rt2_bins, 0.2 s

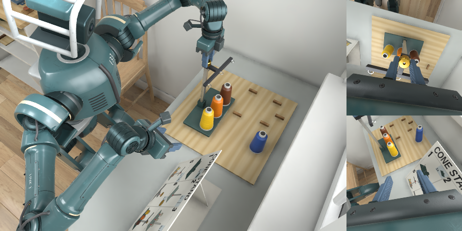R 413 -109 1065, 27 61 -75, 91 -41 -1, 60. L 399 255 1052, -1 0 -100, 19 98 0, 26. Base. Camera 600 -490 1770, -24 53 -81, 91 41 -1

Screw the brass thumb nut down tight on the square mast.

0 128 128 128 128 128 128 117 126 128 128 127 126 133 254 128 128 128
